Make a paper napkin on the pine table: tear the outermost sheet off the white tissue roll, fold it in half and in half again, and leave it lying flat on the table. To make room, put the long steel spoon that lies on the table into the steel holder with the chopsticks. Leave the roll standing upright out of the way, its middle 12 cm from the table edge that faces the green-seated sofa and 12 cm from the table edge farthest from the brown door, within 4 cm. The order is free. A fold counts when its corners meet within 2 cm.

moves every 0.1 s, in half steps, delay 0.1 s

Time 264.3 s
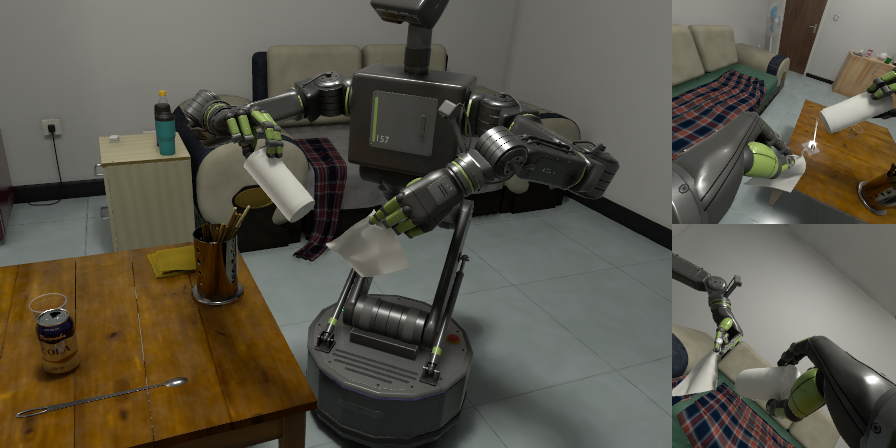C524 R468579483539563433545423454050t515510624i524574625m507577626r490543556l478542551e426595593 L518596466439569539552499585000t515461625i518448626m506455563r490457556l478458551e620584510

R496570490519504531500 L518540498491502489500e512500504
R499568491519504531500 L516532499492502491500e508496502
R499568491521506530500 L512522500495502491500e504504502
R498566489521508530500 L507514500497502495500e501508502
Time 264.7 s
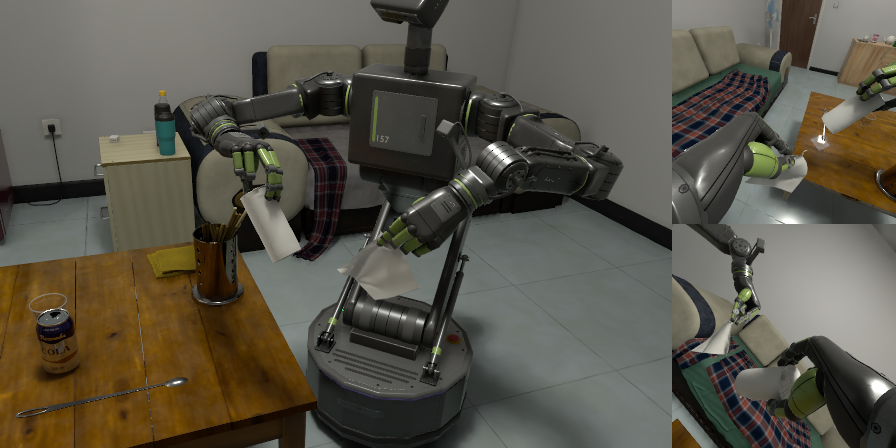C524 R467595481521579443558443442050t515510624i524574625m507577626r490543556l478542551e425589592 L522605465445575535554500584000t515461625i518448626m506455563r490457556l478458551e623585511

R496562490520512528500 L504504502
R496558490520516525500
R496550490520520521500
R495546491520524518500
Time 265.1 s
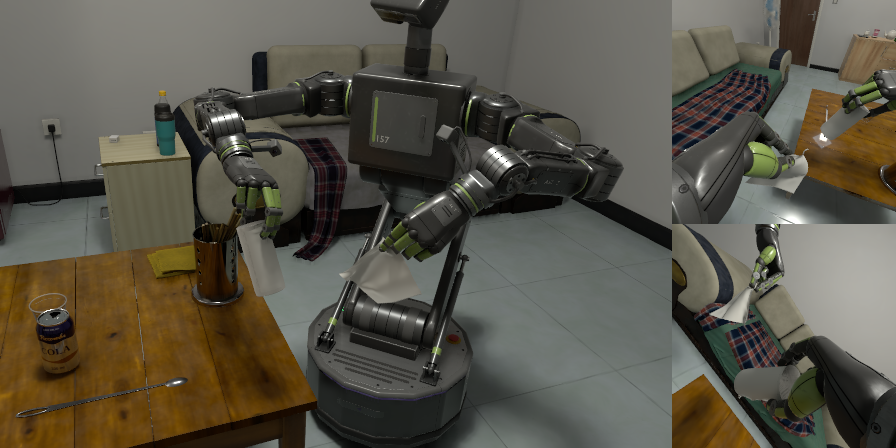C524 R465610479499590456561465429050t515510624i524574625m507577626r490543556l478542551e427583588 L522607465446576535554500584000t515461625i518448626m506455563r490457556l478458551e623586511

R495546491520524518500
R494546490520524518500
R494546490520526518500
R494546490520526518500
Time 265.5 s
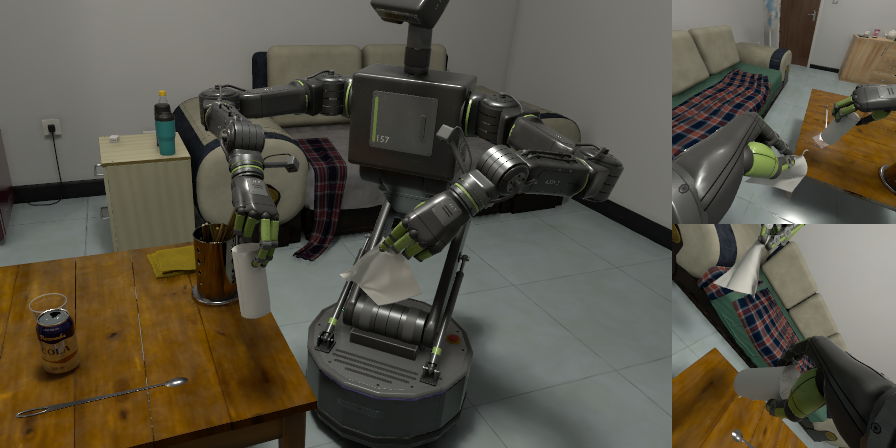C524 R463621477480594473550486414050t515510624i524574625m507577626r490543556l478542551e431580581 L523607465446577535554500584000t515461625i518448626m506455563r490457556l478458551e623586511

R493546488520524518500
R494548490519524519500
R495550491515522517500
R495552491512520511500
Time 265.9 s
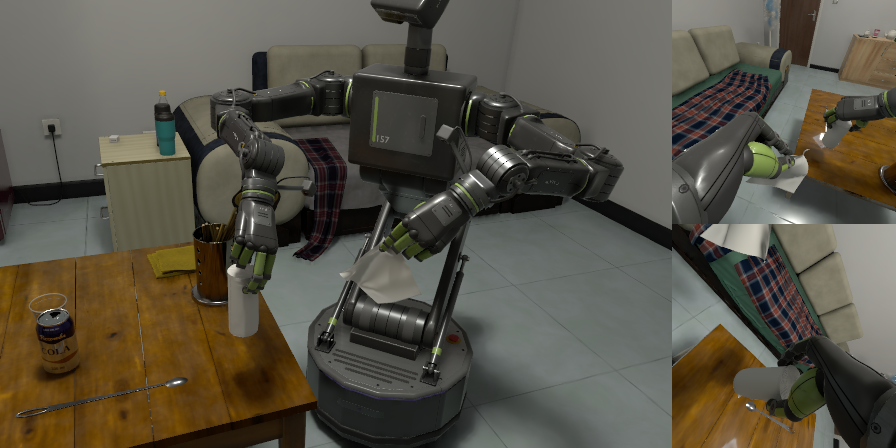C524 R460632475464593492533505406050t515510624i524574625m507577626r490543556l478542551e439579572 L523607465446576535554500584000t515461625i518448626m506455563r490457556l478458551e623585511

R494554490509520506500
R496556490504518502500e532522476
R497552492500514500500
R496544493498512501500
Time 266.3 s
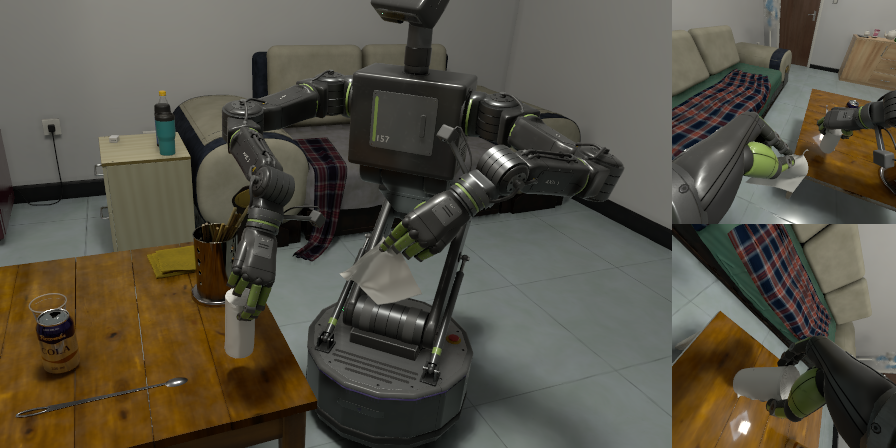C524 R459645473460592503519512403050t515510624i524574625m507577626r490543556l478542551e447584566 L523607465446576535554500584000t515461625i518448626m506455563r490457556l478458551e623585511

R498532497498508501500
R499518498500504500500
R500506500500502500500
hold
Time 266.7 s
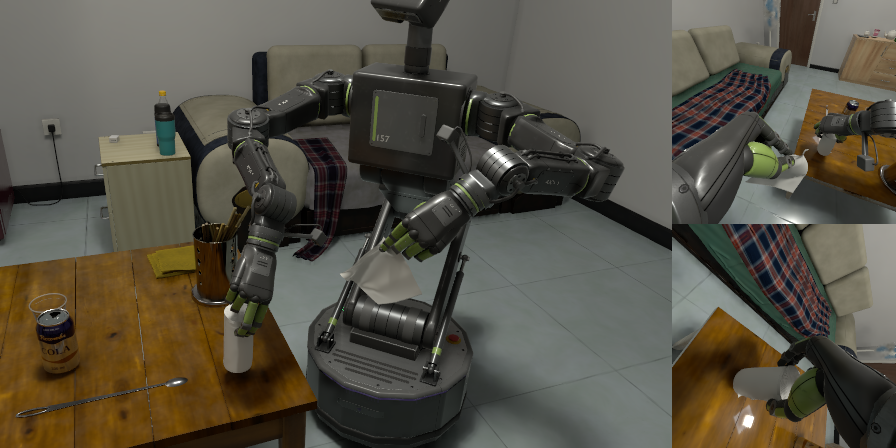C524 R459651472460592505514512402050t515510624i524574625m507577626r490543556l478542551e450588564 L523607465446576535554500584000t515461625i518448626m506455563r490457556l478458551e623585511

hold
hold
hold
R498498504 L498498501
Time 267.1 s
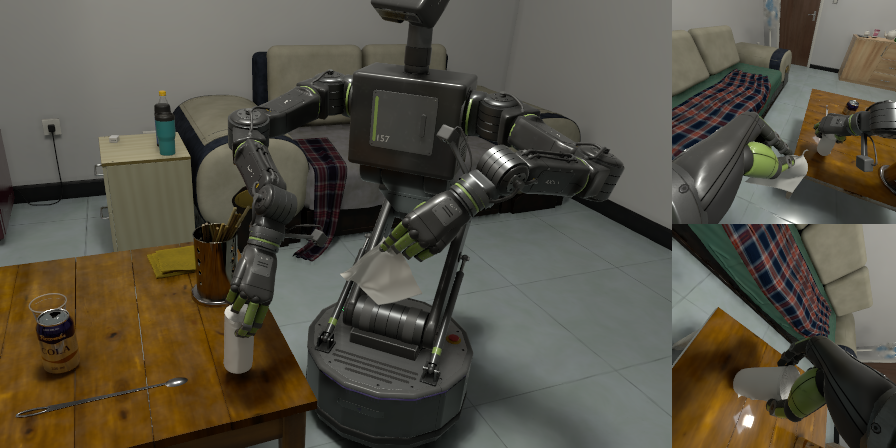C524 R459651472460592505514511402050t515510624i524574625m507577626r490543556l478542551e450588564 L523607465446576535554500584000t515461625i518448626m506455563r490457556l478458551e623585511

R497498502 L497498502
hold
hold
hold
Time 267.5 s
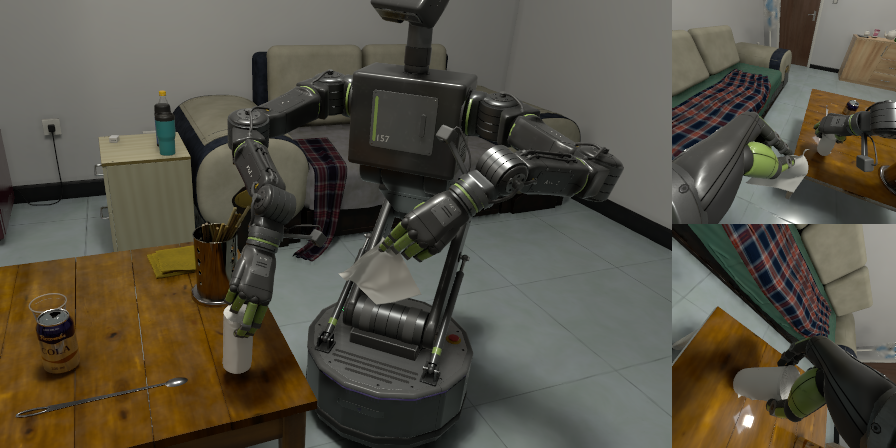C524 R458652472460592505514511402050t515510624i524574625m507577626r490543556l478542551e450588564 L522607465446576535554500584000t515461625i518448626m506455563r490457556l478458551e623585511

hold
hold
hold
hold
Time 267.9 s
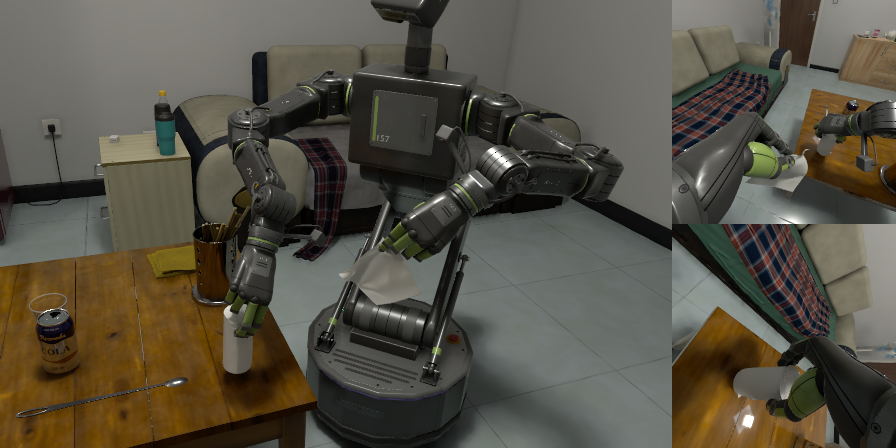C524 R458652472460592505514511402050t515510624i524574625m507577626r490543556l478542551e450588564 L522607465446576535554500584000t515461625i518448626m506455563r490457556l478458551e623585511

hold
hold
hold
hold
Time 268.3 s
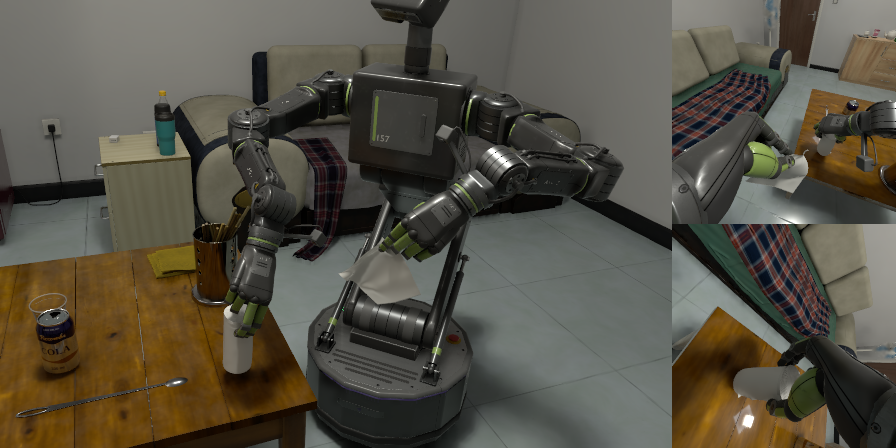C524 R458652472460592505514511402050t515510624i524574625m507577626r490543556l478542551e450588564 L522607465446576535554500584000t515461625i518448626m506455563r490457556l478458551e623585511

hold
hold
hold
hold
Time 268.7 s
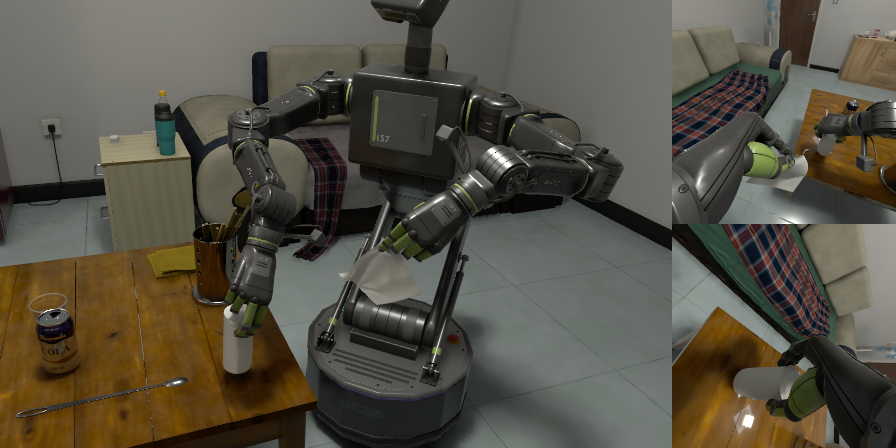C524 R458652472460592505514511402050t515510624i524574625m507577626r490543556l478542551e450588564 L522607465446576535554500584000t515461625i518448626m506455563r490457556l478458551e623585511

hold
hold
hold
hold
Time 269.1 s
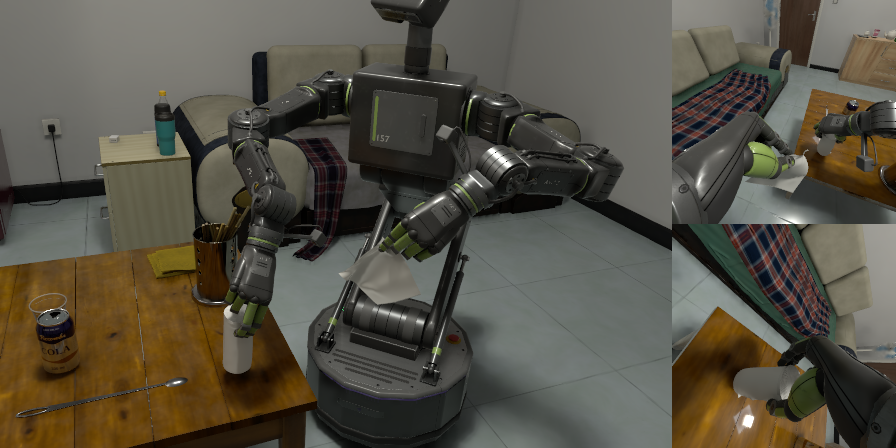C524 R458652472460592505514511402050t515510624i524574625m507577626r490543556l478542551e450588564 L522607465446576535554500584000t515461625i518448626m506455563r490457556l478458551e623585511

hold
hold
hold
hold
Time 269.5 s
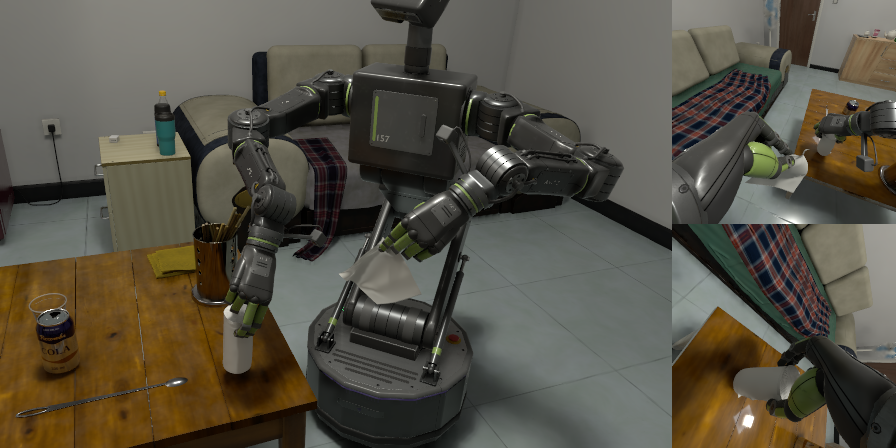C524 R458652472460592505514511402050t515510624i524574625m507577626r490543556l478542551e450588564 L522607465446576535554500584000t515461625i518448626m506455563r490457556l478458551e623585511

hold
hold
hold
hold
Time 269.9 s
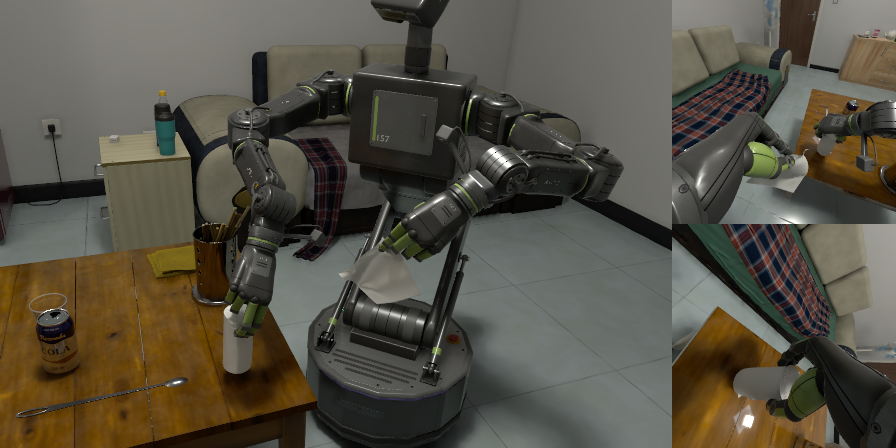C524 R458652472460592505514511402050t515510624i524574625m507577626r490543556l478542551e450588564 L522607465446576535554500584000t515461625i518448626m506455563r490457556l478458551e623585511

hold
hold
hold
hold
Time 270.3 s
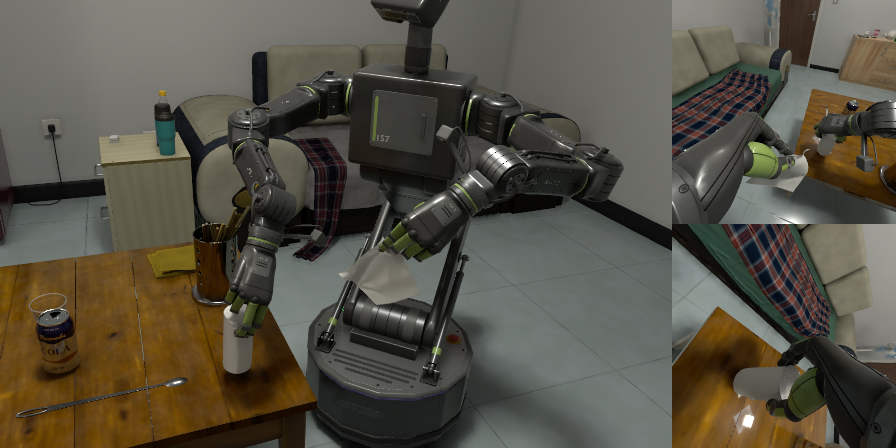C524 R458652472460592505514511402050t515510624i524574625m507577626r490543556l478542551e450588564 L522607465446576535554500584000t515461625i518448626m506455563r490457556l478458551e623585511

hold
hold
hold
hold
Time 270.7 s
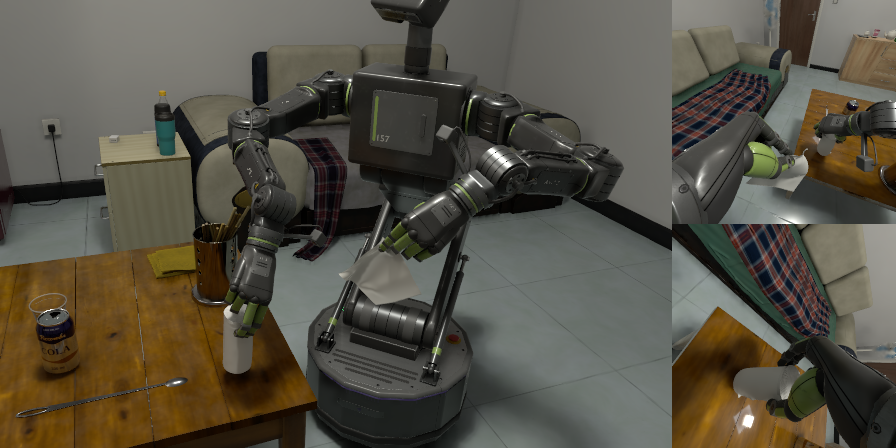C524 R458652472460592505514511402050t515510624i524574625m507577626r490543556l478542551e450588564 L522607465446576535554500584000t515461625i518448626m506455563r490457556l478458551e623585511

hold
hold
hold
hold
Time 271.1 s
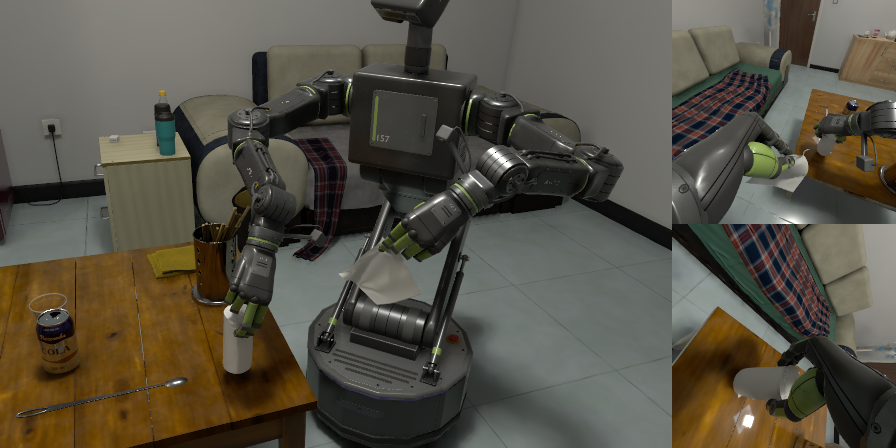C524 R458652472460592505514511402050t515510624i524574625m507577626r490543556l478542551e450588564 L522607465446576535554500584000t515461625i518448626m506455563r490457556l478458551e623585511

hold
hold
hold
hold
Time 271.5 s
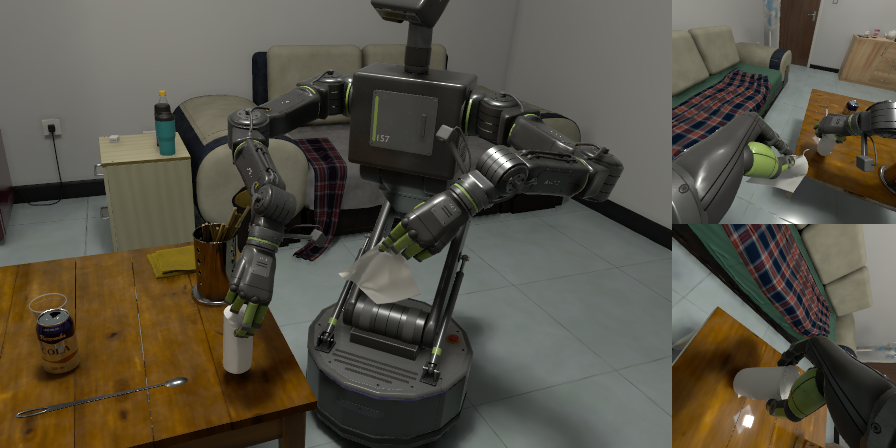C524 R458652472460592505514511402050t515510624i524574625m507577626r490543556l478542551e450588564 L522607465446576535554500584000t515461625i518448626m506455563r490457556l478458551e623585511

hold
hold
hold
hold
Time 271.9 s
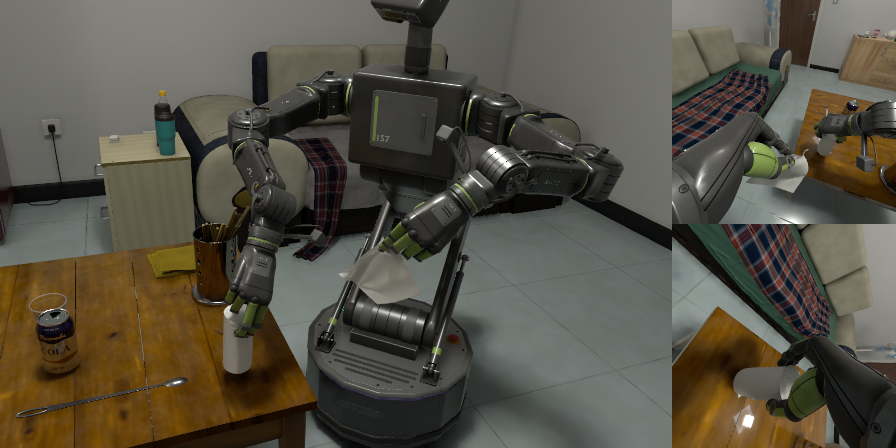C524 R458652472460592505514511402050t515510624i524574625m507577626r490543556l478542551e450588564 L522607465446576535554500584000t515461625i518448626m506455563r490457556l478458551e623585511

hold
hold
hold
hold
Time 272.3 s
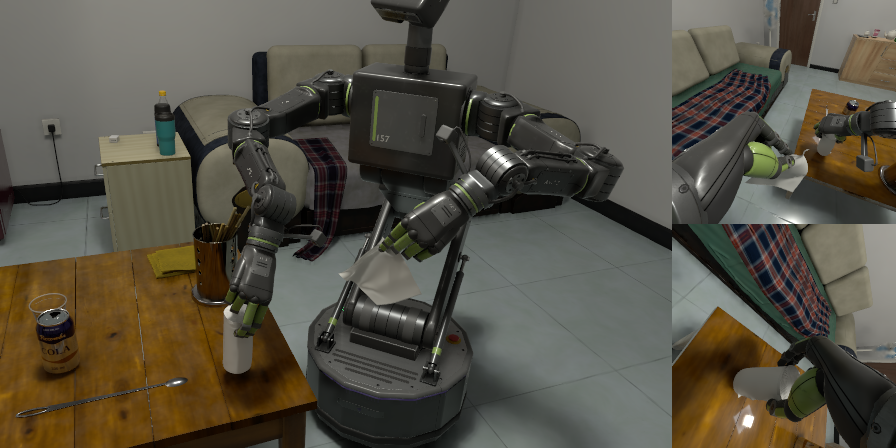C524 R458652472460592505514511402050t515510624i524574625m507577626r490543556l478542551e450588564 L522607465446576535554500584000t515461625i518448626m506455563r490457556l478458551e623585511

hold
hold
hold
hold
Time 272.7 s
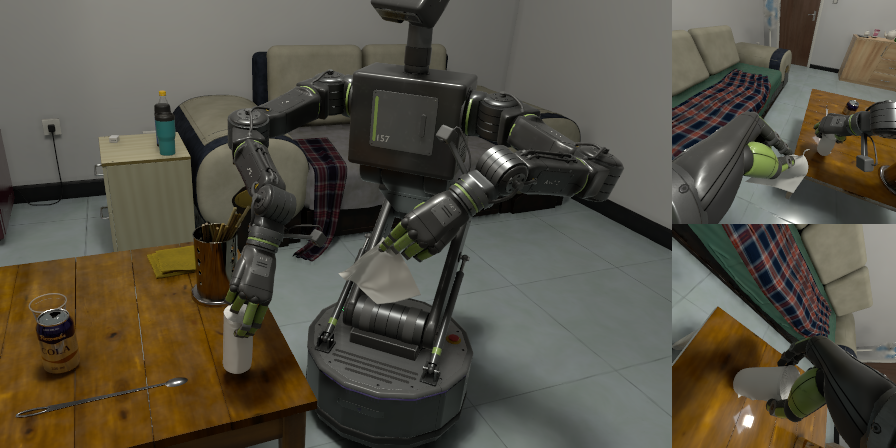C524 R458652472460592505514511402050t515510624i524574625m507577626r490543556l478542551e450588564 L522607465446576535554500584000t515461625i518448626m506455563r490457556l478458551e623585511

hold
hold
hold
hold
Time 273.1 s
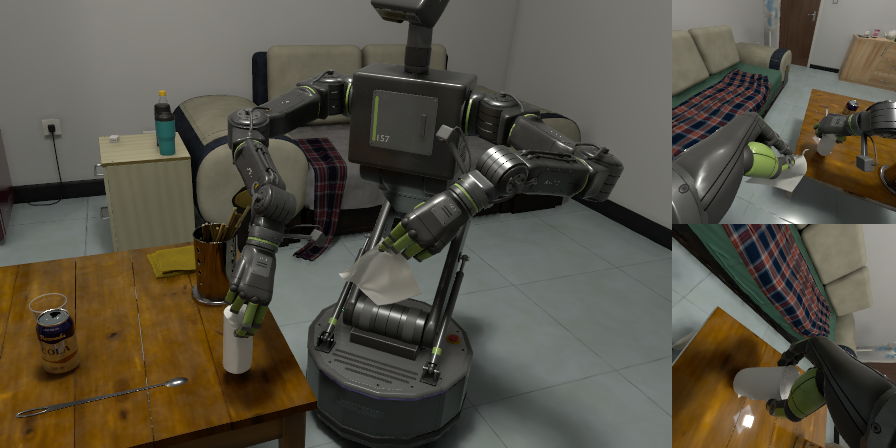C524 R458652472460592505514511402050t515510624i524574625m507577626r490543556l478542551e450588564 L522607465446576535554500584000t515461625i518448626m506455563r490457556l478458551e623585511

hold
hold
hold
hold
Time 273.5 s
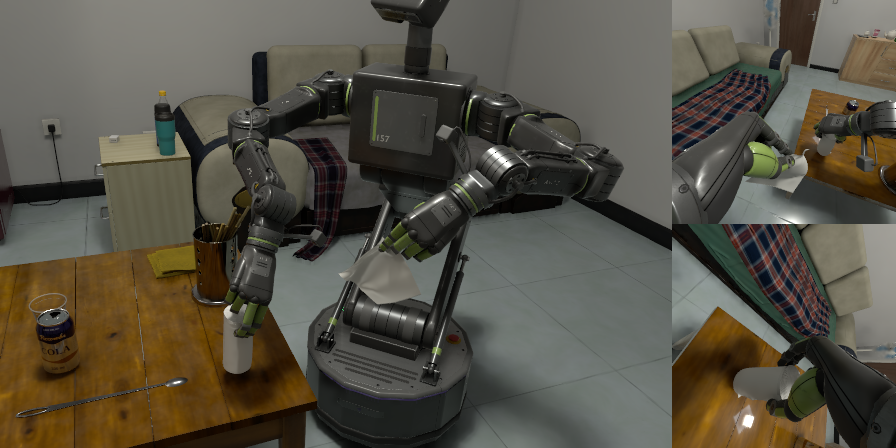C524 R458652472460592505514511402050t515510624i524574625m507577626r490543556l478542551e450588564 L522607465446576535554500584000t515461625i518448626m506455563r490457556l478458551e623585511

hold
hold
hold
hold
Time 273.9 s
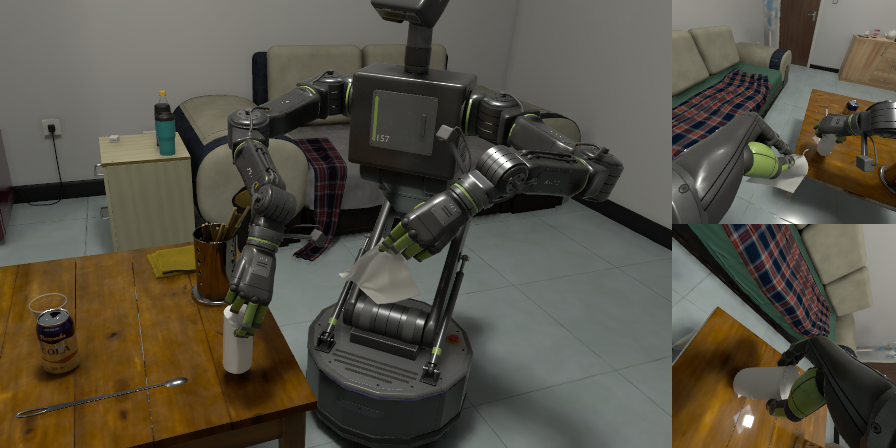C524 R458652472460592505514511402050t515510624i524574625m507577626r490543556l478542551e450588564 L522607465446576535554500584000t515461625i518448626m506455563r490457556l478458551e623585511

hold
hold
hold
hold
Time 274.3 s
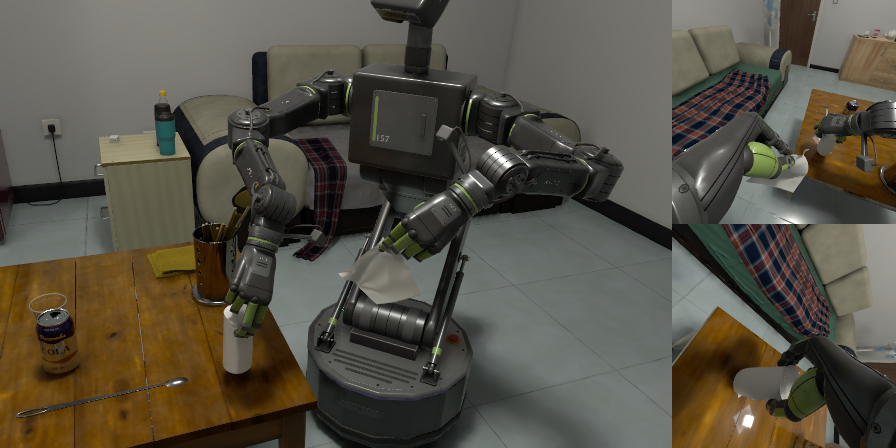C524 R458652472460592505514511402050t515510624i524574625m507577626r490543556l478542551e450588564 L522607465446576535554500584000t515461625i518448626m506455563r490457556l478458551e623585511

hold
hold
hold
hold
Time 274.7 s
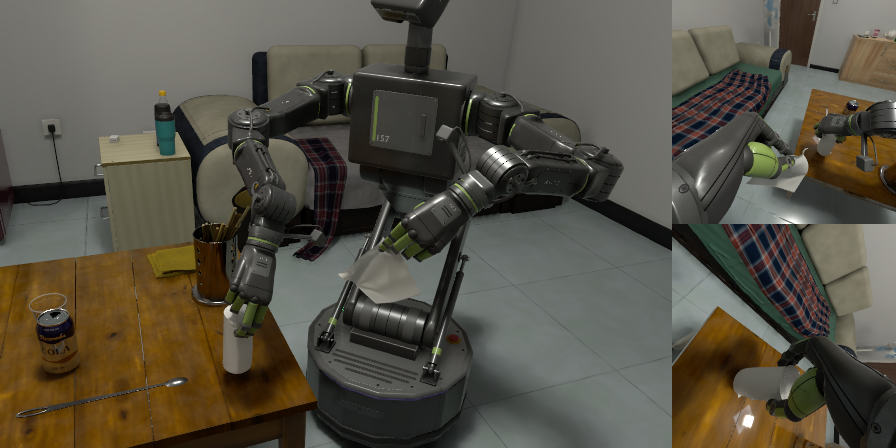C524 R458652472460592505514511402050t515510624i524574625m507577626r490543556l478542551e450588564 L522607465446576535554500584000t515461625i518448626m506455563r490457556l478458551e623585511

hold
hold
hold
hold
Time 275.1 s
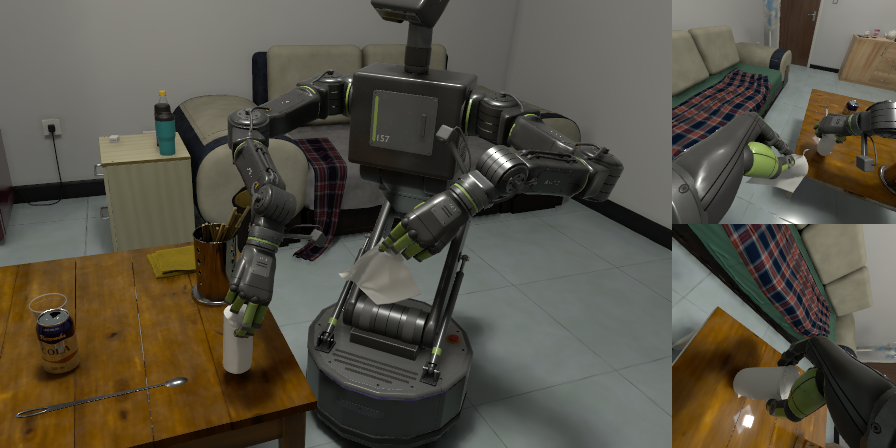C524 R458652472460592505514511402050t515510624i524574625m507577626r490543556l478542551e450588564 L522607465446576535554500584000t515461625i518448626m506455563r490457556l478458551e623585511

hold
hold
hold
hold
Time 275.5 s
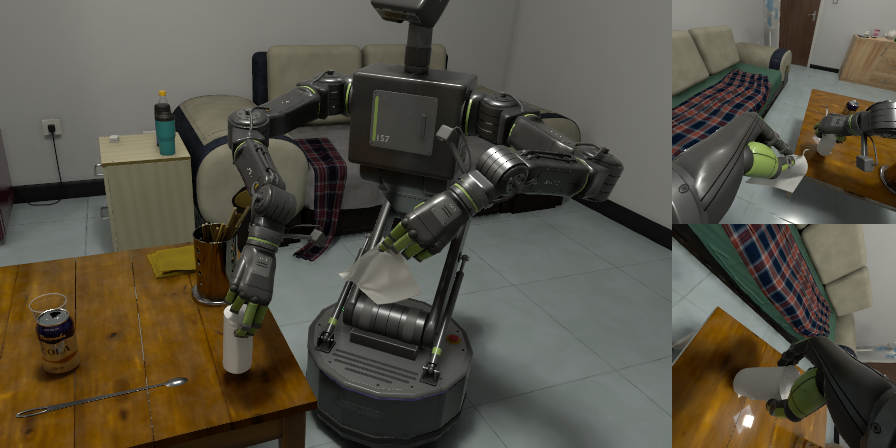C524 R458652472460592505514511402050t515510624i524574625m507577626r490543556l478542551e450588564 L522607465446576535554500584000t515461625i518448626m506455563r490457556l478458551e623585511

hold
hold
hold
hold
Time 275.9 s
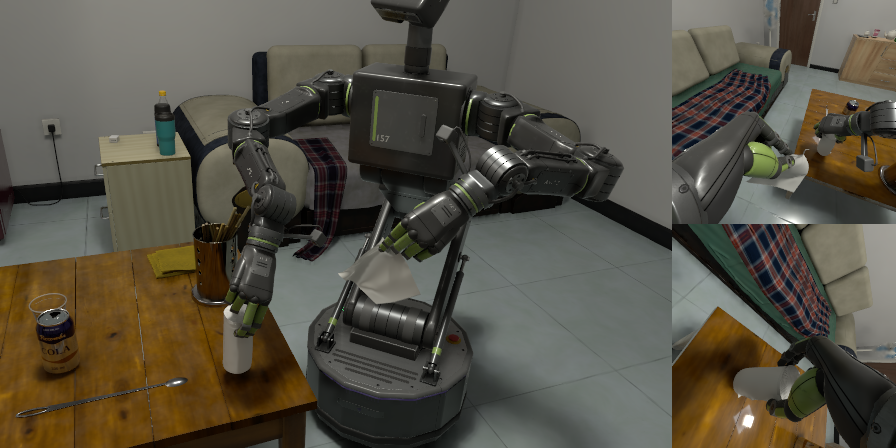C524 R458652472460592505514511402050t515510624i524574625m507577626r490543556l478542551e450588564 L522607465446576535554500584000t515461625i518448626m506455563r490457556l478458551e623585511

hold
hold
hold
hold
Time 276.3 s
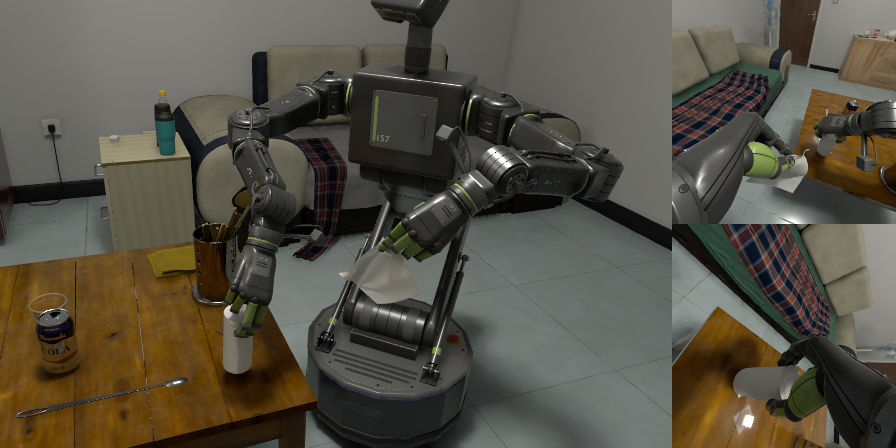C524 R458652472460592505514511402050t515510624i524574625m507577626r490543556l478542551e450588564 L522607465446576535554500584000t515461625i518448626m506455563r490457556l478458551e623585511

hold
hold
hold
hold
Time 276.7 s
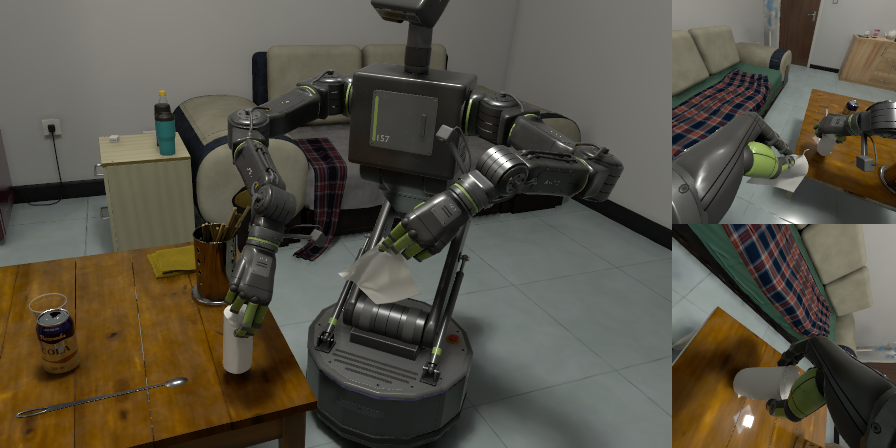C524 R458652472460592505514511402050t515510624i524574625m507577626r490543556l478542551e450588564 L522607465446576535554500584000t515461625i518448626m506455563r490457556l478458551e623585511

hold
hold
hold
hold
